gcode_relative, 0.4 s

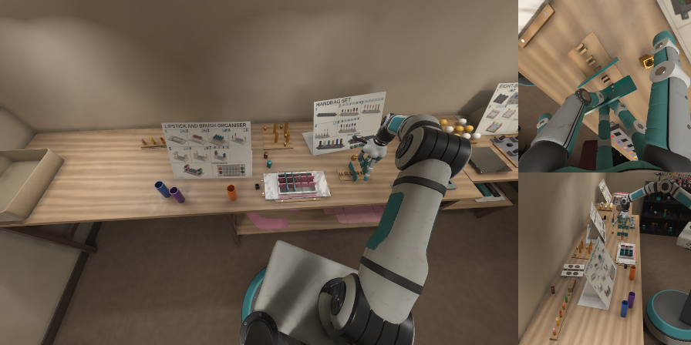R 735 -75 911, 0 0 -100, 42 -91 0, 2, tips 0 -8 146, 99 -32 140, 7 7 148, -6 7 148, -100 -33 140. Base. Camera 10 212 1676, 51 20 -83, 36 -93 0

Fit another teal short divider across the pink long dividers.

G91 G1 X-48.3 Y72.2 Z36.5 A0.0 B0.0 C0.0 S0.0
M100 (index) -6.0 2.2 3.6
